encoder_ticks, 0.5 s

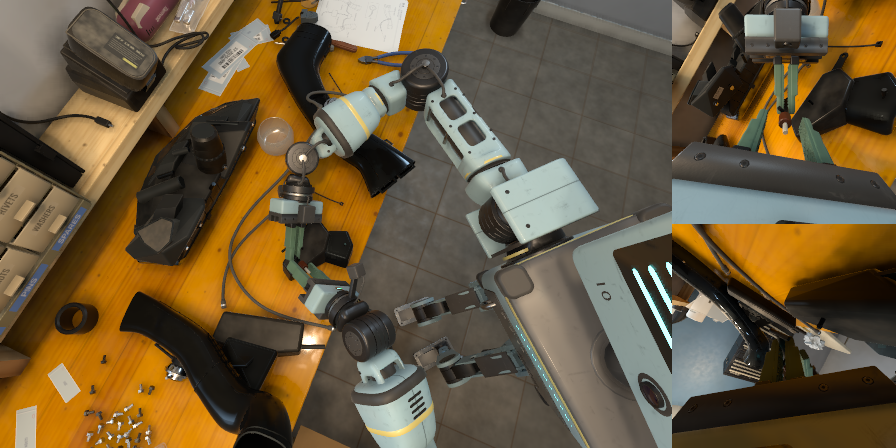R joints 103 92 -91 107 -29 46 56, 458 -371 1036, 43 79 -43, -76 7 -64, 6. L joints 101 -13 -83 80 -132 41 -25, 450 -330 1056, 31 -82 -48, -63 20 -75, 45. Torso joints 446. Camera 452 -192 1770, -14 -27 -95, -92 39 3
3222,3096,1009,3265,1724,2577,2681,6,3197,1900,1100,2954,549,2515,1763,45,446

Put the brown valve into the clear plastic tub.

3234,3104,1050,3205,1666,2662,2713,0,3206,1959,1118,3059,540,2560,1796,45,446
